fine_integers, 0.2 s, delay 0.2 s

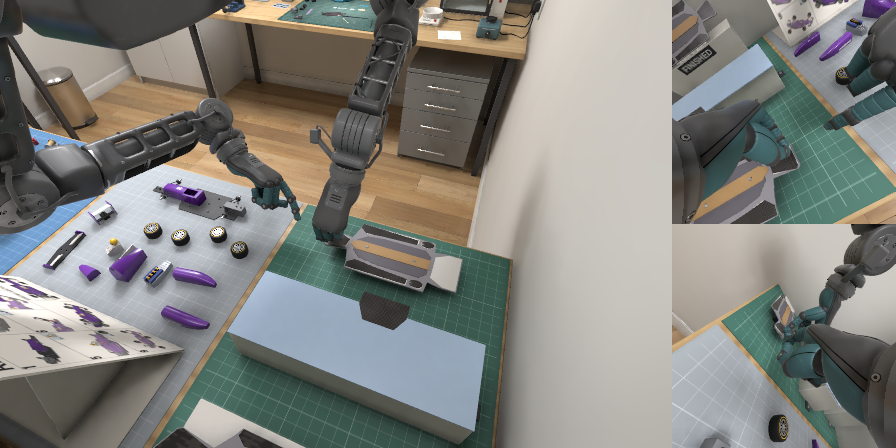R 118 -24 909, 18 -42 -89, 98 5 17, 0, tips 33 78 95, 29 110 121, 6 40 64, -10 38 58. L 256 -14 902, -8 22 -97, 3 98 22, 0, tips 15 -48 122, 16 -59 124, 6 -45 62, -10 -43 56. Base. Camera 468 -461 1470, -27 62 -74, 92 38 -2
11760,-2440,90913,18900,19187,-2455,0,3298,7837,9471,2881,10981,12149,560,4007,6397,-998,3763,5842,25647,-1403,90170,-272,-30423,-3377,0,1519,-4839,12185,1614,-5894,12400,647,-4494,6225,-1002,-4298,5553,0,0,0

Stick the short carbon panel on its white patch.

11745,-2447,90930,18903,19191,-2456,0,3266,7791,9438,2847,10922,12143,558,4009,6389,-996,3766,5834,25692,-1494,90036,-276,-30412,-3383,0,1645,-5610,11863,1782,-4788,12006,644,-4505,6231,-1000,-4302,5546,8,0,0
